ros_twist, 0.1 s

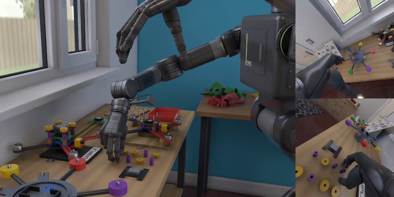R 525 37 780, -1 0 -100, 34 94 -1, 37, tips 15 21 125, 24 73 126, 6 72 125, -10 40 62, -22 39 57. L 450 386 1136, 0 0 -100, -100 0 0, 96, tips 15 12 123, 21 -106 124, 4 -106 125, -13 -107 122, -28 -104 102. Camera 509 978 1194, -8 -97 -23, -100 8 2

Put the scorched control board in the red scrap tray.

right_twist: {linear: {x: 0.000, y: 0.000, z: 0.000}, angular: {x: 0.00, y: 0.00, z: 0.00}}
right_gripper: {position: 0.039}
right_thumb: {thumb_x: 0.000, thumb_y: 0.000, thumb_z: 0.000}
right_index: {index_x: 0.000, index_y: 0.000, index_z: 0.000}
right_middle: {middle_x: 0.000, middle_y: 0.000, middle_z: 0.000}
right_ring: {ring_x: 0.002, ring_y: -0.002, ring_z: 0.012}
right_little: {little_x: 0.007, little_y: 0.001, little_z: 0.011}
left_twist: {linear: {x: 0.000, y: 0.000, z: 0.000}, angular: {x: 0.00, y: 0.00, z: 0.00}}
left_gripper: {position: 0.096}
left_thumb: {thumb_x: 0.000, thumb_y: 0.000, thumb_z: 0.000}
left_index: {index_x: 0.000, index_y: 0.000, index_z: 0.000}
left_middle: {middle_x: 0.000, middle_y: 0.000, middle_z: 0.000}
left_ring: {ring_x: 0.000, ring_y: 0.000, ring_z: 0.000}
left_little: {little_x: 0.000, little_y: 0.000, little_z: 0.000}
